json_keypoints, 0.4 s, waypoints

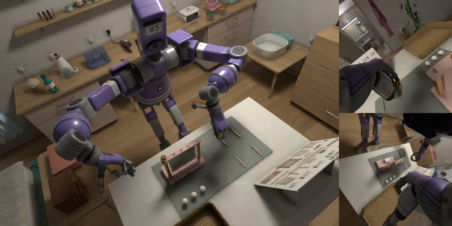R 538 -458 415, 47 -26 -84, -15 92 -37, 96, tips 15 -12 123, 24 106 124, 6 106 126, -10 40 66. L 527 37 224, 2 -1 -100, -99 15 -2, 19, tips 16 -30 125, 23 -64 125, 5 -63 126, -10 -43 56. Base. Camera 935 -371 1087, -60 26 -75, 55 82 -15
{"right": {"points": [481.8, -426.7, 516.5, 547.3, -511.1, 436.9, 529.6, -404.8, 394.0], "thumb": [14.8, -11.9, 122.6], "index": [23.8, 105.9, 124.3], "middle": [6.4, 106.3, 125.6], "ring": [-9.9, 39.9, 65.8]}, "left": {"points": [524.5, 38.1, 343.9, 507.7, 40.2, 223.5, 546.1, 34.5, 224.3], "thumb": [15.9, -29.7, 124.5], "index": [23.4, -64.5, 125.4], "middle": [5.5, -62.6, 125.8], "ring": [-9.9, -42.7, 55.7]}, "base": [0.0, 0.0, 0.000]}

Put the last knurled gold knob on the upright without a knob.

{"right": {"points": [481.8, -426.8, 516.4, 547.4, -511.1, 436.8, 529.7, -404.9, 394.0], "thumb": [14.9, -12.0, 122.6], "index": [23.6, 105.4, 124.2], "middle": [6.3, 106.8, 125.6], "ring": [-9.9, 40.0, 65.4]}, "left": {"points": [495.8, -34.0, 396.8, 484.2, -30.7, 276.8, 508.1, -37.5, 276.9], "thumb": [17.8, -51.3, 117.6], "index": [22.2, -55.3, 122.3], "middle": [5.3, -51.0, 121.0]}, "base": [0.2, -0.1, 0.000]}
